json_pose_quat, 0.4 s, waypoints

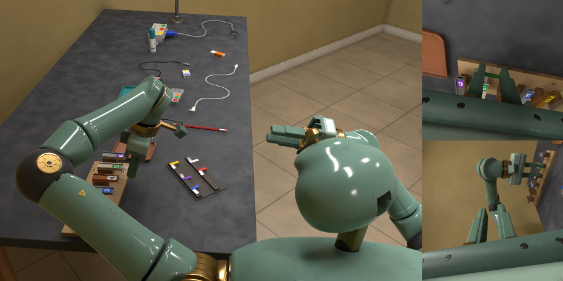R 532 101 184, -12 98 18, 26 20 -94, 18. L 540 425 52, 0 26 -97, -100 0 0, 24. Camera -227 207 685, 82 3 -57, 7 -100 4
{"right": {"position": [0.532, 0.101, 0.184], "rotation": [0.765, -0.628, -0.132, -0.063], "gripper": 0.018}, "left": {"position": [0.540, 0.425, 0.052], "rotation": [0.093, -0.700, 0.702, 0.091], "gripper": 0.024}}

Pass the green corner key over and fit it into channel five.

{"left": {"position": [0.540, 0.429, 0.052], "rotation": [0.093, -0.700, 0.702, 0.092], "gripper": 0.016}}
